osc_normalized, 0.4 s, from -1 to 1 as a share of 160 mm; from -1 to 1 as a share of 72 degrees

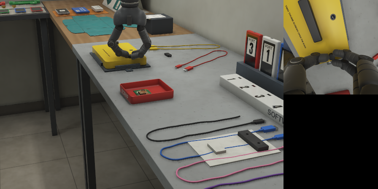R 531 -579 887, -1 1 -100, 42 -91 -1, 7, tips 0 -16 158, 15 14 160, -15 13 160. Base. Camera -637 -1195 1278, 83 41 -37, 44 -90 -1

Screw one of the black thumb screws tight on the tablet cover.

[0.018, 0.000, -0.002, -0.004, 0.003, -0.534, 1.00, 0.000, 0.018, -0.015, 0.000, -0.014, -0.007, 0.000, -0.024, -0.013, 0.000, 0.000, 0.000]
